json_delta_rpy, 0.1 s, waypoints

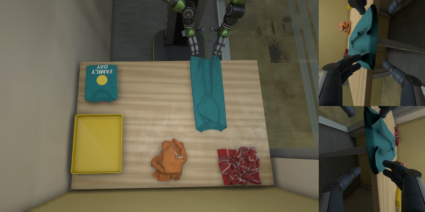R 288 14 11, 86 23 -46, 47 0 88, 50, tips 0 -34 146, 12 33 147, -12 33 146. L 289 144 11, 84 -31 -45, -47 0 -88, 49, tips 0 34 146, 12 -32 147, -12 -33 147. Base. Camera 855 -211 1093, -22 2 -97, 2 100 1

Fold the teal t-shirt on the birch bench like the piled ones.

{"right": {"position": {"x": 0.8, "y": 1.8, "z": -3.6}, "rotation": {"roll": 0.1, "pitch": 0.8, "yaw": -0.1}, "thumb": {"thumb_x": 0.0, "thumb_y": 0.4, "thumb_z": -0.7}, "index": {"index_x": 0.0, "index_y": 0.4, "index_z": 0.1}, "middle": {"middle_x": 0.0, "middle_y": 0.3, "middle_z": 0.0}}, "left": {"position": {"x": -0.1, "y": -1.4, "z": -2.4}, "rotation": {"roll": 0.0, "pitch": 0.0, "yaw": -0.1}, "thumb": {"thumb_x": 0.0, "thumb_y": 0.8, "thumb_z": 0.0}, "index": {"index_x": 0.0, "index_y": 0.6, "index_z": 0.0}, "middle": {"middle_x": 0.0, "middle_y": -0.5, "middle_z": 0.0}}, "base": {"forward": 0.1, "left": 0.4, "turn_left": 0.0}}
